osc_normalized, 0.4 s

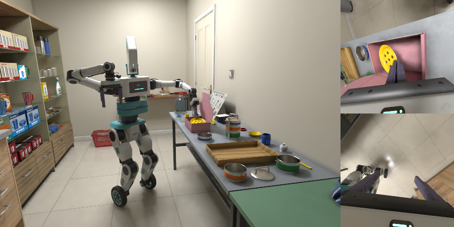R 325 -392 312, 0 0 -100, 0 -100 0, 128. L 525 338 97, 37 -31 -87, -68 55 -49, 2. Base. Camera 1600 -1192 558, -66 72 -22, 74 67 -3

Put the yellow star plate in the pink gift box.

[0.000, 0.000, 0.000, 0.000, 0.000, 0.000, -1.00, 0.001, 0.000, -0.355, 0.000, 0.000, 0.000, 1.00, 0.000, 0.000, 0.000]
